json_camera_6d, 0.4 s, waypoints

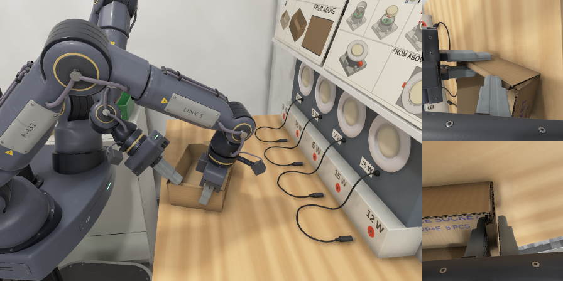R -14 140 723, -29 80 52, -21 48 -85, 13. L -86 95 719, 73 66 18, -65 58 49, 0. Base. Camera 517, -1 -87 -49
{"right": {"position": [-0.014, 0.140, 0.723], "rotation": [0.932, 0.361, -0.031, -0.214, 0.480, -0.851], "gripper": 0.013}, "left": {"position": [-0.086, 0.095, 0.719], "rotation": [-0.223, 0.472, -0.853, -0.648, 0.582, 0.491], "gripper": 0.000}, "base": [0.000, 0.000, 0.000]}

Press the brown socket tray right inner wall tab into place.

{"right": {"position": [-0.004, 0.114, 0.706], "rotation": [0.932, 0.361, -0.035, -0.218, 0.479, -0.851], "gripper": 0.020}, "left": {"position": [-0.084, 0.109, 0.732], "rotation": [-0.218, 0.481, -0.849, -0.680, 0.549, 0.486], "gripper": 0.000}, "base": [0.000, 0.000, 0.000]}
